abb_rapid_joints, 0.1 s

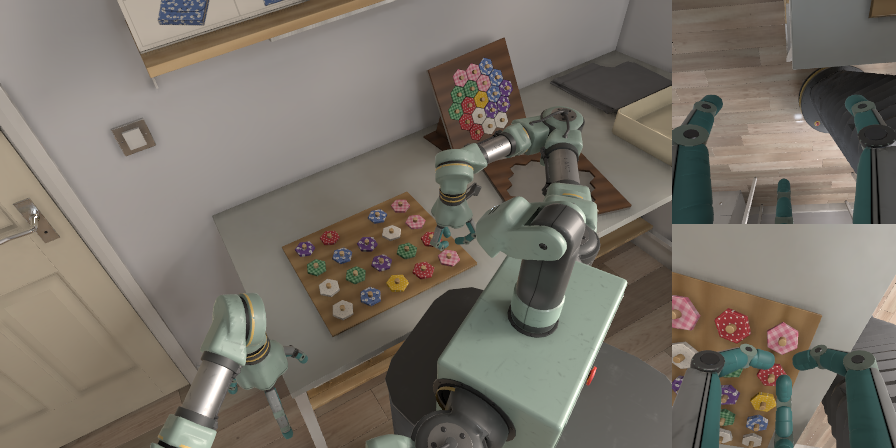R joints 94 73 -89 140 -122 113 71, 314 -312 877, 0 0 -100, -76 65 0, 23, tips 0 -20 133, 16 10 132, -16 9 132. L joints 97 56 -76 127 -122 130 -63, 375 252 959, 0 0 -100, 0 -100 0, 142, tips 0 82 147, 71 -41 147, -71 -41 147. Torso joints 265. Base. Camera -57 435 1781, 51 -50 -70, -78 -61 -14
T_ROB_R: MoveAbsJ [94.3,72.9,-88.9,140.2,-122.4,112.6,71.1], vmax, fine, tool0;
T_ROB_R: g_MoveTo 22.7;
T_ROB_R: Set_thumb [0.0,-20.1,132.9];
T_ROB_R: Set_index [16.4,9.5,132.2];
T_ROB_R: Set_middle [-16.4,9.4,132.2];
T_ROB_L: MoveAbsJ [96.8,55.8,-75.7,126.9,-121.6,129.8,-63.4], vmax, fine, tool0;
T_ROB_L: g_MoveTo 142.1;
T_ROB_L: Set_thumb [0.0,82.0,146.6];
T_ROB_L: Set_index [71.1,-41.0,146.5];
T_ROB_L: Set_middle [-71.1,-41.0,146.5];
Set_torso [265.1];
Set_base [0.0,0.0,0.0];

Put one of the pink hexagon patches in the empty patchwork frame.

T_ROB_R: MoveAbsJ [93.7,72.9,-89.2,140.3,-122.8,112.0,71.4], vmax, fine, tool0;
T_ROB_R: g_MoveTo 23.4;
T_ROB_R: Set_thumb [0.0,-19.6,133.1];
T_ROB_R: Set_index [17.2,9.8,132.6];
T_ROB_R: Set_middle [-17.2,9.7,132.6];
Set_base [-0.1,-0.1,0.0];
